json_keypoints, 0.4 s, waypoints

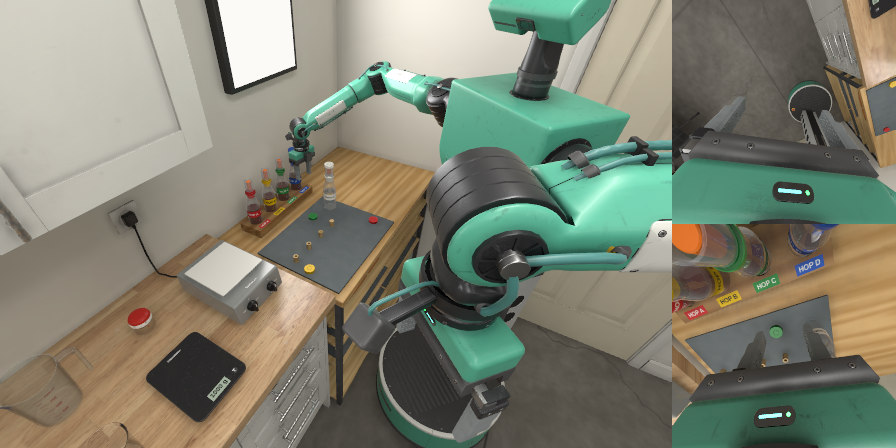R 452 -652 188, 0 0 -100, -84 -54 0, 56. L 542 449 589, 0 0 -100, 0 -100 0, 110. Base. Camera 689 583 932, -23 -74 -64, -95 30 -1
{"right": {"points": [452.3, -652.4, 308.4, 484.2, -631.9, 188.4, 420.5, -672.8, 188.4]}, "left": {"points": [542.2, 448.9, 708.9, 541.9, 383.9, 588.9, 541.9, 513.9, 588.9]}, "base": [0.0, 0.0, 0.000]}

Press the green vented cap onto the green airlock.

{"right": {"points": [442.1, -565.9, 179.5, 473.6, -544.9, 59.6, 409.9, -585.7, 59.5]}, "left": {"points": [541.8, 449.2, 708.9, 541.5, 384.3, 588.9, 541.5, 514.3, 589.0]}}
